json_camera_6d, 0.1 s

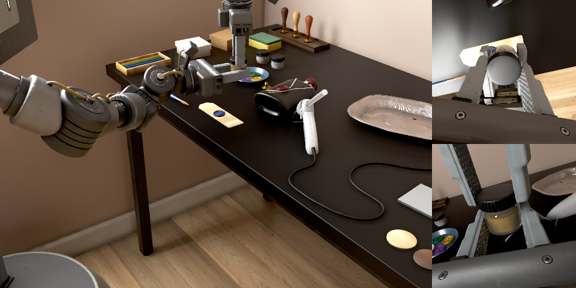R 59 -176 1297, 92 -21 34, 40 45 -80, 36. L 53 -206 1277, 2 87 49, 11 49 -86, 39. Camera 614, -2 -87 -50
{"right": {"position": [0.059, -0.176, 1.297], "rotation": [-0.016, -0.865, -0.501, 0.398, 0.454, -0.797], "gripper": 0.036}, "left": {"position": [0.053, -0.206, 1.277], "rotation": [0.994, -0.071, 0.088, 0.111, 0.490, -0.865], "gripper": 0.039}}

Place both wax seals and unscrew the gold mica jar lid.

{"right": {"position": [0.059, -0.176, 1.297], "rotation": [-0.018, -0.865, -0.501, 0.399, 0.453, -0.797], "gripper": 0.026}, "left": {"position": [0.053, -0.208, 1.276], "rotation": [0.993, -0.074, 0.087, 0.112, 0.490, -0.865], "gripper": 0.029}}
